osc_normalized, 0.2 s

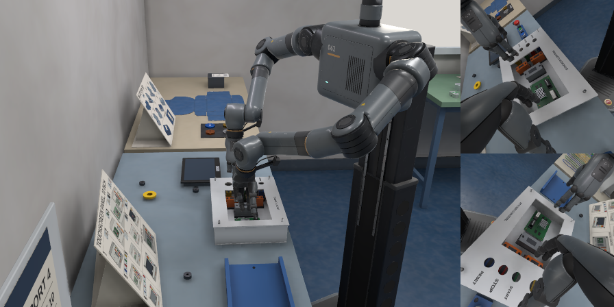R 331 -293 139, -20 -34 -92, 47 79 -39, 85, tips 17 -6 124, 28 93 125, 6 99 125, -13 40 67. L 435 -39 138, 9 35 -93, 25 90 37, 86, tips 17 6 124, 28 -95 126, 6 -99 125, -13 -40 67. Base. Camera 1133 1101 928, -44 -80 -41, -88 48 1

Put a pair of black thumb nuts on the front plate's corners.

[0.197, -0.231, 0.047, 0.059, -0.051, -0.315, -0.43, 0.001, 0.036, 0.001, -0.004, -0.037, 0.001, 0.000, -0.043, 0.000, 0.000, 0.000, 0.000, 0.239, 0.059, 0.059, -0.092, 0.010, 0.339, -0.47, 0.001, -0.039, 0.001, -0.005, 0.027, 0.000, 0.000, 0.047, 0.000, 0.000, 0.000, 0.000, 0.000, 0.000, 0.000]
